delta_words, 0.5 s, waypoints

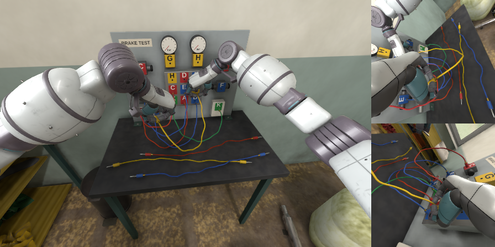R 56 357 684, -5 92 40, -99 0 -12, 0, tips 25 45 134, 28 67 136, 9 55 92. L -109 335 450, -32 91 27, -83 -12 -55, 0, tips 25 -43 134, 27 -72 135, 9 -56 78. Base. Head -3 38. Camera 557, 0 62 79, 100 0 0

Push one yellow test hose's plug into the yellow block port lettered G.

R left 3 away 23 tipaway 0 open 1t502519490i504482490m500499496 L right 0 close 1t500495498i501506497m500500500 B500500500
